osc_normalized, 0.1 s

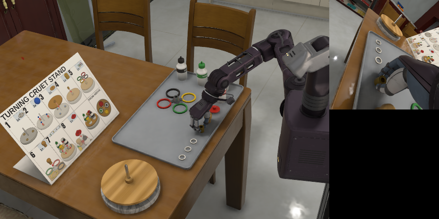R 399 -249 813, 0 0 -100, 72 69 0, 15, tips 12 23 105, 20 51 106, 5 51 105, -8 34 54, -18 33 49. Base. Camera 196 894 1901, 22 -73 -65, -97 -21 -9

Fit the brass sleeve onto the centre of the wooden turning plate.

[0.002, 0.001, 0.024, 0.000, 0.000, 0.000, 1.00, 0.000, 0.000, 0.000, 0.000, 0.000, 0.000, 0.000, 0.000, 0.000, 0.000, 0.000, 0.000, 0.003, 0.000, -0.006, 0.000, 0.000, 0.000]
